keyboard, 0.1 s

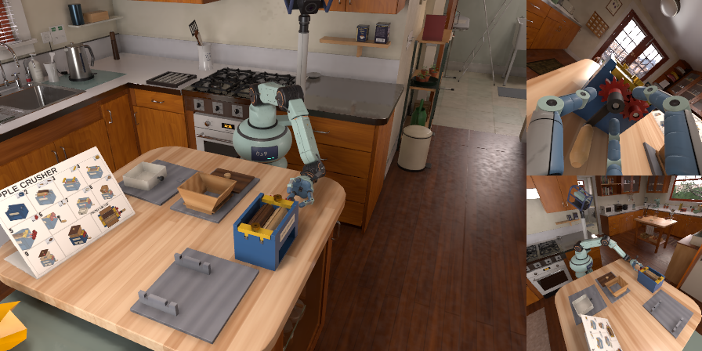R 99 827 1250, -42 -2 -91, -88 -24 41, 59, tips 0 -37 146, 33 19 147, -32 18 147. Base. Camera 1845, -1 50 87, 100 1 0

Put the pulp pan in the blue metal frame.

> d2 w5
